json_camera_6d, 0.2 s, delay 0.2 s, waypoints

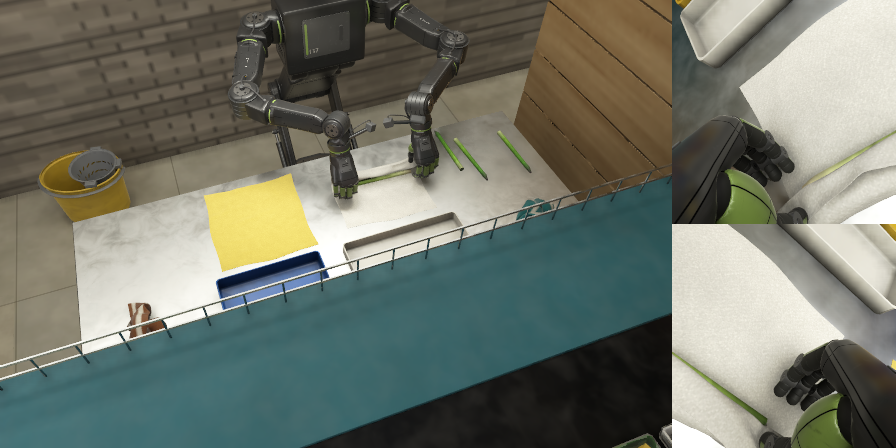R 31 -119 1750, -9 34 94, 32 90 -30, 34, tips 15 22 124, 21 71 125, 4 71 125, -13 72 122, -28 74 110. L 244 -180 1793, -9 35 93, -33 -90 30, 33, tips 15 -23 124, 21 -71 126, 4 -71 125, -13 -72 121, -28 -73 109. Base. Camera 2164, -2 -64 -77
{"right": {"position": [0.031, -0.119, 1.750], "rotation": [0.941, -0.275, 0.196, 0.324, 0.899, -0.296], "gripper": 0.034, "thumb": [0.015, 0.022, 0.124], "index": [0.021, 0.071, 0.125], "middle": [0.004, 0.071, 0.125], "ring": [-0.013, 0.072, 0.122], "little": [-0.028, 0.074, 0.110]}, "left": {"position": [0.244, -0.180, 1.793], "rotation": [-0.941, 0.278, -0.191, -0.326, -0.896, 0.301], "gripper": 0.033, "thumb": [0.015, -0.023, 0.124], "index": [0.021, -0.071, 0.126], "middle": [0.004, -0.071, 0.125], "ring": [-0.013, -0.072, 0.121], "little": [-0.028, -0.073, 0.109]}, "base": [0.000, 0.000, 0.000]}

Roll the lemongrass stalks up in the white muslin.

{"right": {"position": [0.030, -0.124, 1.734], "rotation": [0.942, -0.272, 0.195, 0.321, 0.900, -0.294], "gripper": 0.035, "thumb": [0.015, 0.022, 0.124], "index": [0.021, 0.071, 0.125], "middle": [0.004, 0.071, 0.125], "ring": [-0.013, 0.072, 0.122], "little": [-0.028, 0.073, 0.110]}, "left": {"position": [0.247, -0.185, 1.777], "rotation": [-0.942, 0.273, -0.197, -0.324, -0.896, 0.304], "gripper": 0.034, "thumb": [0.015, -0.023, 0.124], "index": [0.021, -0.071, 0.125], "middle": [0.004, -0.071, 0.125], "ring": [-0.013, -0.072, 0.121], "little": [-0.028, -0.073, 0.109]}, "base": [0.000, 0.000, 0.000]}
